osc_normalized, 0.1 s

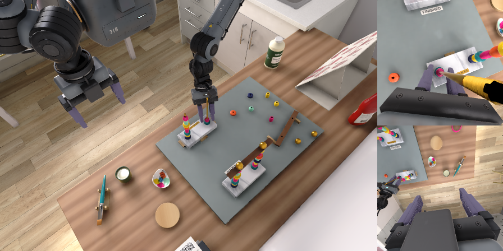R 530 -313 432, 0 0 -100, 0 -100 0, 94. L 533 23 69, 43 -25 -87, -50 -87 0, 34. Base. Camera 949 -357 894, -44 31 -84, 64 77 -6

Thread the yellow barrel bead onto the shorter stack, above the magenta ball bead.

[0.000, 0.000, 0.000, 0.000, 0.000, 0.000, -1.00, -0.051, 0.043, 0.035, 0.000, 0.000, 0.000, 0.36, 0.000, 0.000, 0.000]
